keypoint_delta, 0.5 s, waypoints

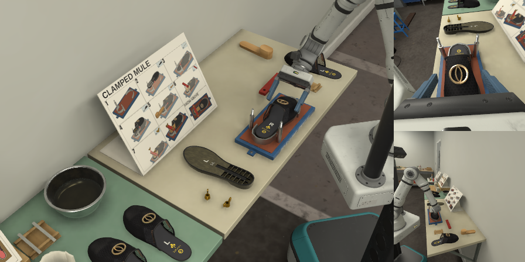R 292 1064 1281, -46 61 -65, -81 1 58, 96. Base. Camera 1156, 0 68 73, 100 0 0

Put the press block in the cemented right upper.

R519470551429506539511506529
